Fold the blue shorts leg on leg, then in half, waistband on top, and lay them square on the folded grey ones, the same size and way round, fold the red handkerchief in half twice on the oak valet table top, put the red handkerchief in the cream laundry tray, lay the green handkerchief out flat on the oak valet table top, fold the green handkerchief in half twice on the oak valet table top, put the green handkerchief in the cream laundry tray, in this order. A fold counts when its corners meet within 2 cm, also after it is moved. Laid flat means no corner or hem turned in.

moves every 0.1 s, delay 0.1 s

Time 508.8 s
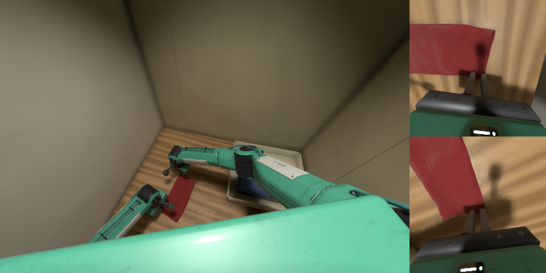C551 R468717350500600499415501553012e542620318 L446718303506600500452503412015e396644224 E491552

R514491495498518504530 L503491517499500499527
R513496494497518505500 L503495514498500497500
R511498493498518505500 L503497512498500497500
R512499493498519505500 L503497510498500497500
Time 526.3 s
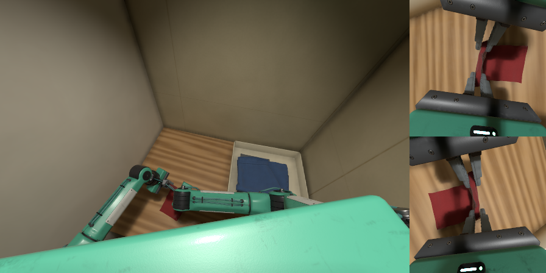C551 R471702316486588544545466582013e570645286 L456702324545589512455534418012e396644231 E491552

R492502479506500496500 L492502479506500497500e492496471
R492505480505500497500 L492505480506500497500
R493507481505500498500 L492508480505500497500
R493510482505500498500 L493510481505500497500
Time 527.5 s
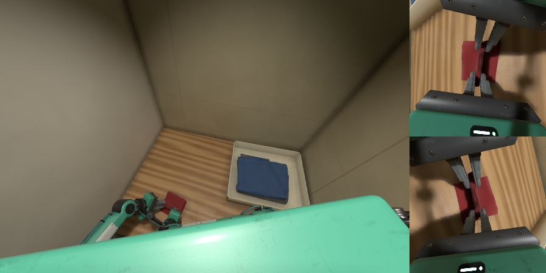C551 R462714297495579561541446573013e555650273 L447714305554579529460554426012e389638207 E491552

hold
L501499499
hold
hold
hold
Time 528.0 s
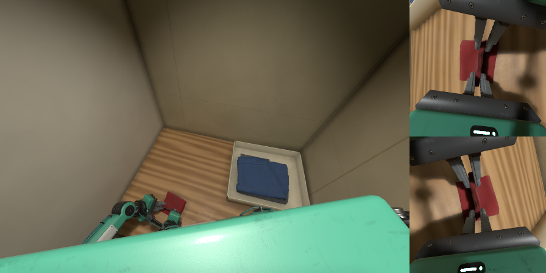C551 R462715297495579561540445574013e555650272 L447715305554579529459554427012e389638207 E491552

hold
L502499499
hold
R501500499
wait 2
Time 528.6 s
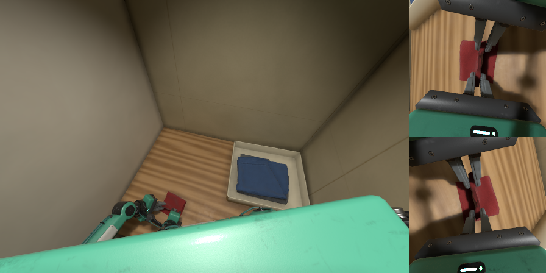C551 R462715297495579561540445574013e555650272 L447715305554579529459554427012e389638207 E491552

R500501498 L500501499e503502499
R500502497501501500500 L500503497
R499504496 L499505496501500499500
R499506496501500499500 L498507495
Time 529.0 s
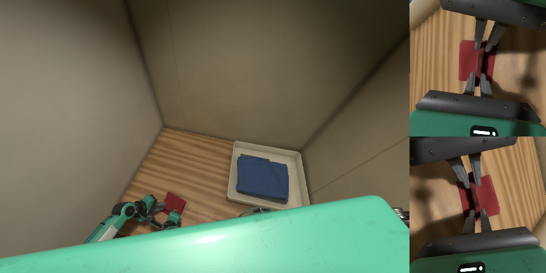C551 R462716296496579562541445573013e554650271 L447716304554579529460555427012e390638206 E491552

R499507495501500499500e493499500 L497508494501500499500
R499506495 L498507494
R500505496 L499505496501500500500
R500503497501500500510 L500504497501500500510
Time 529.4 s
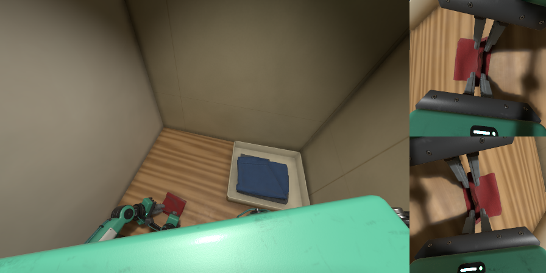C551 R461719294497578562540444572013e552650271 L446719302555578530460556428012e390638205 E491552

R500501498501500500507 L501502498500500500507
L501500498
R501499500
R501499500500500500510 L501499500500500500510
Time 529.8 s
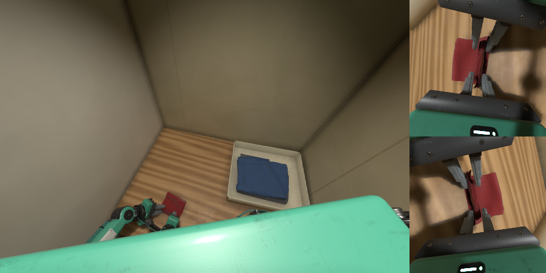C551 R461719294497578563540443572020e551650270 L446720302555578530460556427019e390638205 E491552

R502498501 L502498501
R502497502500500500509 L502497502500500500513
R503496503 L503496503
R503496503 L503496503
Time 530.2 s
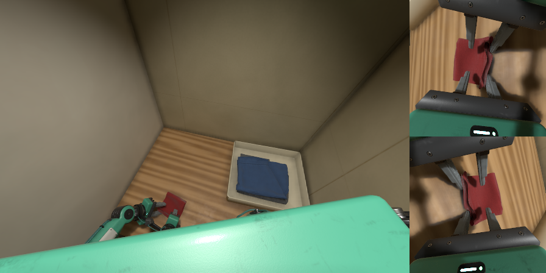C551 R461719295497578563540443572038e551650271 L446719303555578530461556427038e390638206 E491552

R503496503 L503496503
R503497503 L503496503
hold
R502499500
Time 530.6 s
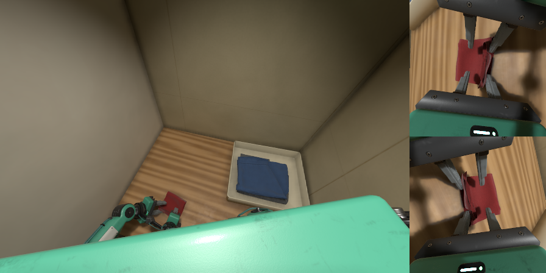C551 R462717296497578563540443572038e553650272 L447718304555578530461556427038e390639207 E491552

hold
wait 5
R502499499
hold
hold
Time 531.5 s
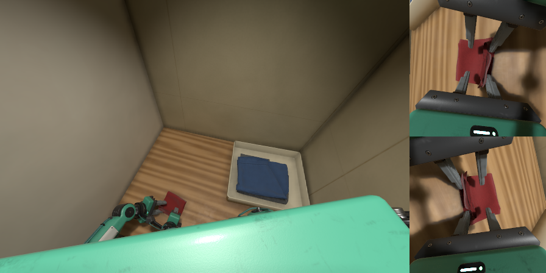C551 R463717296497578563540443572038e553650272 L447718304555578530461556427038e390639207 E491552

hold
R499499497 L500499497
R498499495 L498498494
R496498492 L497497492501500500500
R496497491500500501500 L496496491501500501500
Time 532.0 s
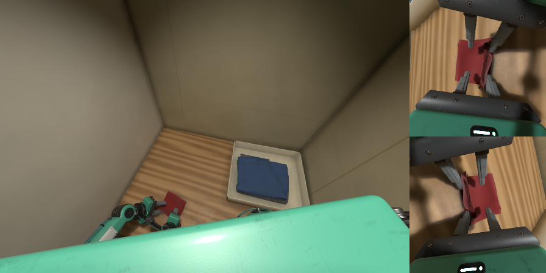C551 R462717295497578563540443572038e553650271 L446718303555578530461556427038e390638206 E491552

R496496491498500502500 L496496490499500502500
R496495491496500502500 L496496491497500502500
R496496491494499503500 L497496492494501503500
R496496491493499504500 L497495492493501504500
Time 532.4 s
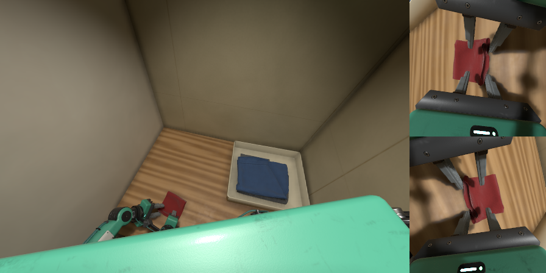C551 R460716292496579561541446573038e552650270 L445717300554579529460555427038e388636203 E491552

R498496493492500505500 L498495493492500505500
R499494494492500505500 L498494494492500505500
R499493495492500504500 L499492496492500504500
R499491496492500504500 L499491497492500504500e500502507
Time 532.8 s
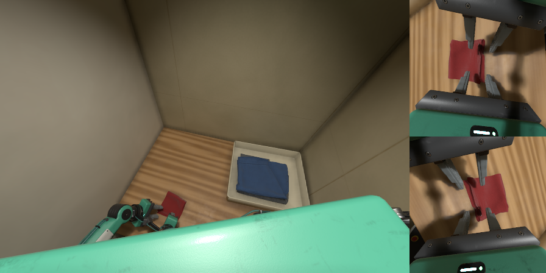C551 R458714289490585552544457579038e555651270 L443715297549585520456544422038e386635205 E491552

R500490498493500504500 L500491497493500504500
R501491498495500503500 L500491498494500504500
R500492499496500503500 L500492499496500503500
R500494498497500502500 L501494499497500502500
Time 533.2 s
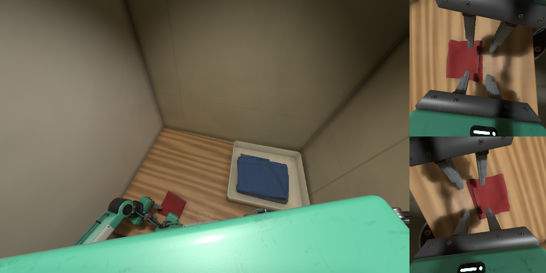C551 R458710288485589542546468583038e558651271 L442711296543590510454532417038e386636208 E491552

R501497499 L501497498
hold
hold
hold
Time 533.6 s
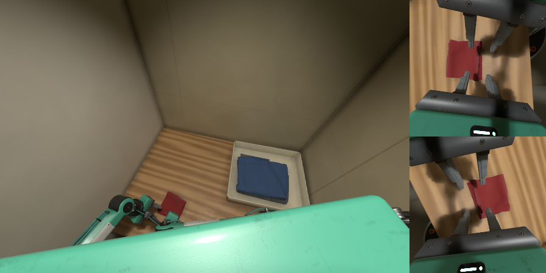C551 R458709288484590541546470584038e559651271 L442710296542590508453530417038e385636208 E491552

R504498498499500501507 L500501499502500500497
R508497497 L498502499503499500497
R511496496498500502500e512499503 L496503498504498501500
R513496496498500502500e515499504 L496504498506498501500
R515496496497500502500 L496506499507499501500
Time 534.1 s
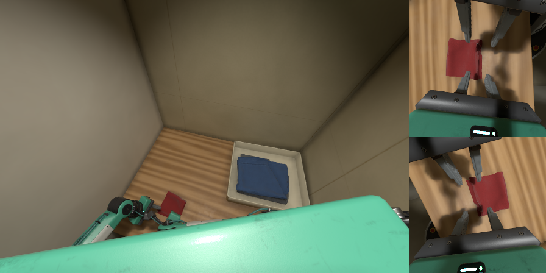C551 R460709287483590539546473584045e562651271 L441711296542590512454532417035e385635206 E491552

R515496495497500503500 L497507499507498501500
R516496497497500503500 L498508500508498501500
R516497498496500503500 L499508500508498501500
R516499499495500503500 L500508501509498500500
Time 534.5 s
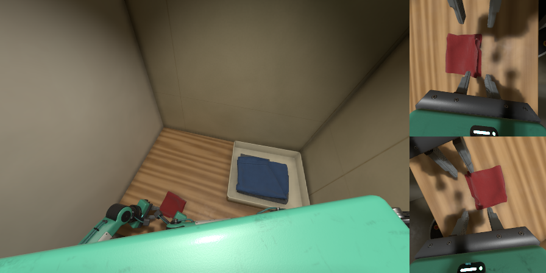C551 R467707286479591535547479585045e572650272 L439715296540588524456542420035e386634201 E491552

R515499501495500504500 L500507502509498499500
R513499503496500504500 L501506502508498499500
R510499505497500504500 L501505503507498500500
R508500505497500502500 L502504502506499500500
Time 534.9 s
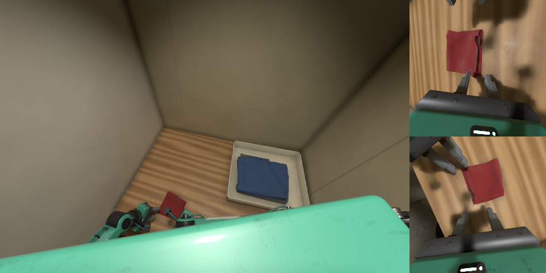C551 R472707287474592528548487587045e580649273 L439718297540584535459551425035e388635197 E491552

R506499503498500502500 L503503501504499500500
R504500501499500501500
R502500500 L501500500501500500500
hold
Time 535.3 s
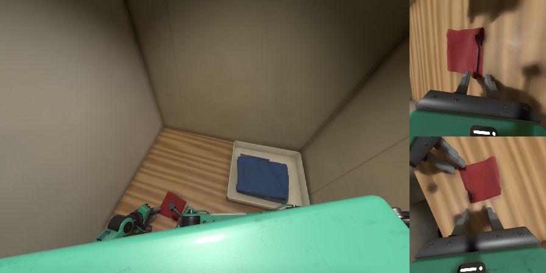C551 R474707288472592526548490587045e582648273 L440719297540583540460555427035e389635196 E491552

hold
hold
hold
L502500500e504502499
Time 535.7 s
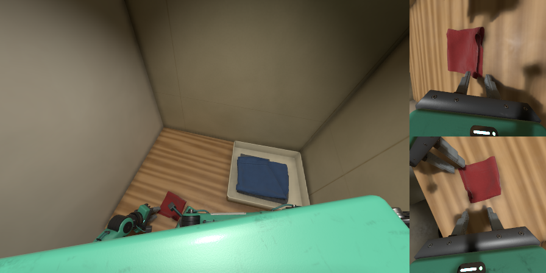C551 R474707288472592526548490587045e582648274 L440719298540582540459555427035e389635196 E491552

L502501500
L502502499
L501501500500500500500
L501501500
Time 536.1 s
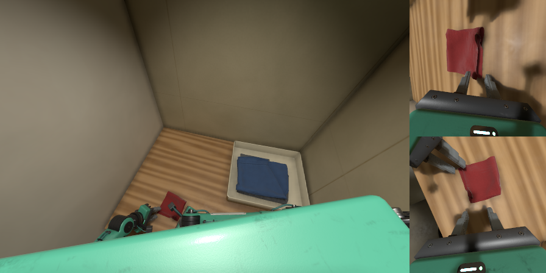C551 R474707288472592526548490587045e582648274 L440720298540582540460555427035e390635197 E491552

L501499499
hold
hold
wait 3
L501500501498500502513
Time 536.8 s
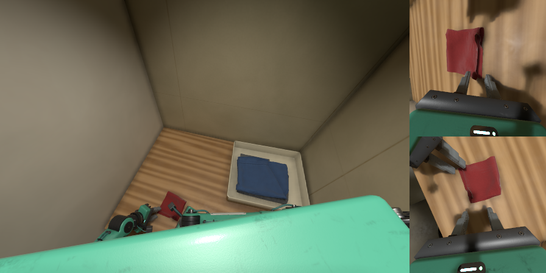C551 R474707288472592526548490587045e582648274 L440720298540582540460555427035e390635196 E491552

L501501502495499504500
L501503501492499506500
L500504500491499507500
L501504500490499508500
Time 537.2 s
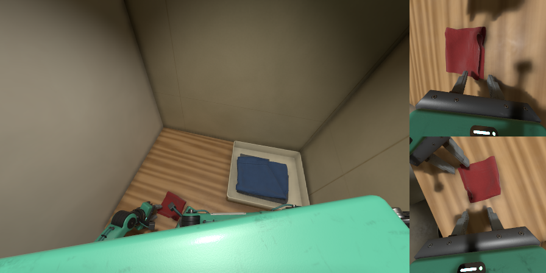C551 R474707288472592526548490587045e582648273 L440720299534588532457545422047e393638199 E491552

L501503501490499508500
L502503502490499508500
L502502502492499506500
L503500501494500505500
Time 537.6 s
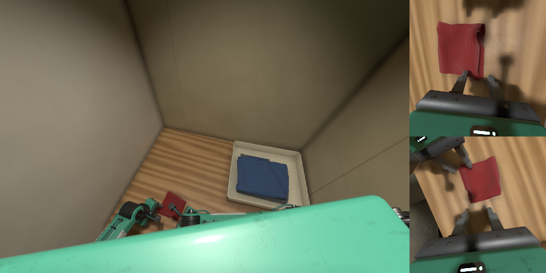C551 R474707288472592526548490587045e582648273 L441721300524595520454529416048e397642205 E491552

L502500501495500504500
hold
L502500502499500501500
L502500503499500501500
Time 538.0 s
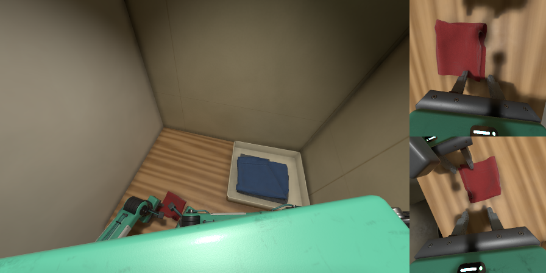C551 R474707288472592526548490587045e582648273 L441722300520597516453524415048e398643208 E491552

L503499504
L503498503502500499500
L502497502504500497500
L501495501506500495500
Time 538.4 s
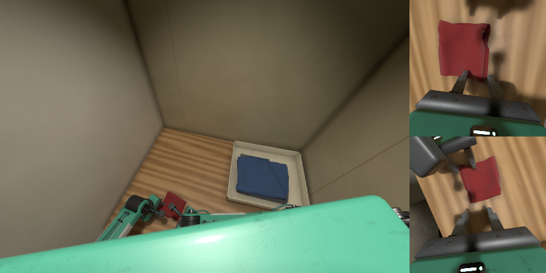C551 R474707288472592526548490587045e582648273 L442721302521596517453525415048e399644209 E491552

L501494501507501494500
L501494500507501495500e497496488
L501494501507500495500
L502494501507500495500
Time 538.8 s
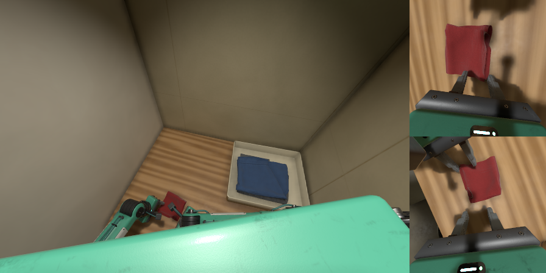C551 R474707288472592526548490587045e582648273 L442719303529592526455537419048e397642204 E491552

L501494501508500495500
L501495501508501495500
L502496500507501495500
L502497501506501495500
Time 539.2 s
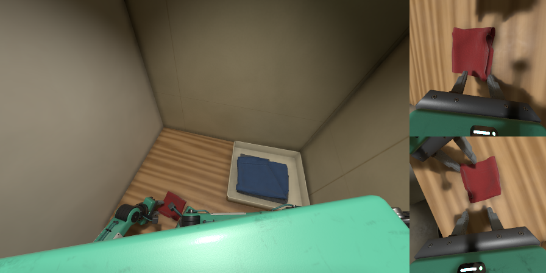C551 R474707288472592526548490587045e582648273 L443717303536586536458549424048e394639201 E491552

L502497502505500496500
L502498502504500497500
L502499502503501498500
L502499500502500498500
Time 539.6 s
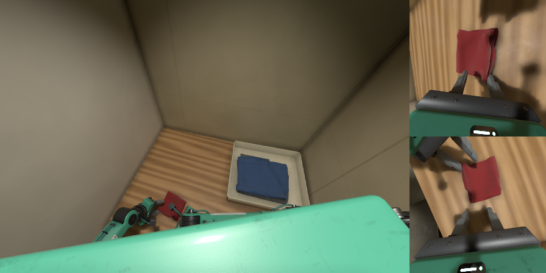C551 R474707288472592526548490587045e582648273 L443717304540582540460556427048e392638200 E491552

L501499500501500499500
hold
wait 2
L500498499
L500496499501500500500
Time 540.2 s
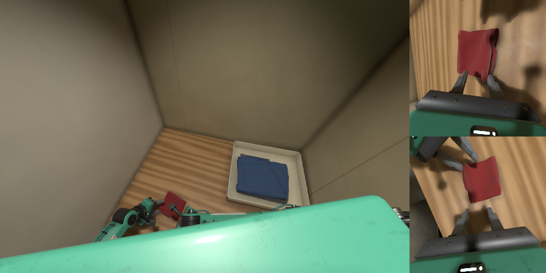C551 R474707288472592526548490587045e582648273 L443717305541581541460557428048e392638200 E491552

L500494499
L500493499501500500500
L501493499501500500500
L501493500
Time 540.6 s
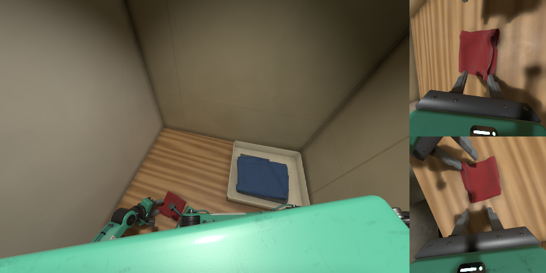C551 R474707288472592526548490587045e582648273 L443715304541581542460557428048e391637200 E491552

L502493501
L502494502
L503497503
L504500504
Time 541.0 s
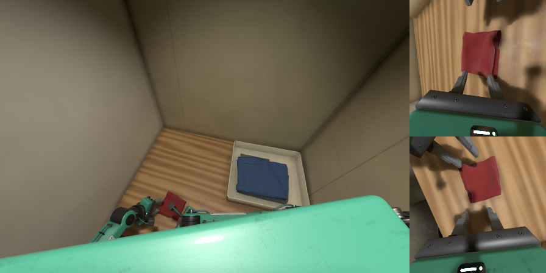C551 R474707288472592526548490587045e582648273 L443712305541581542460558429048e391637200 E491552

L504502504
L503503503
L502504502
L502504502e505503502
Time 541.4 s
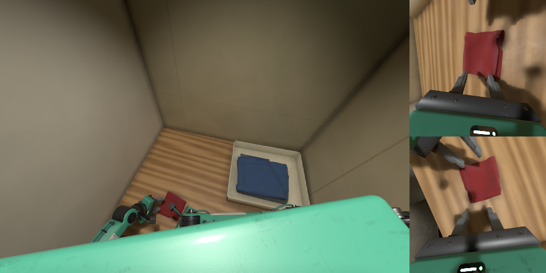C551 R474707288472592526548490587045e582648273 L444713307541581542461558428048e392638201 E491552

L502503501e505503501
L502502500
hold
hold
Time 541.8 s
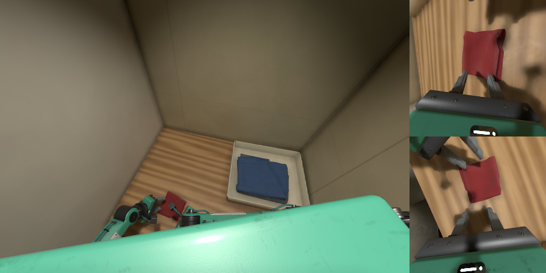C551 R474707288472592526548490587045e582648273 L445715307541581542461558429048e393639202 E491552

hold
L500498497498500501504
L498496495496500503500
L496495493494499505500
L496496490492499506500
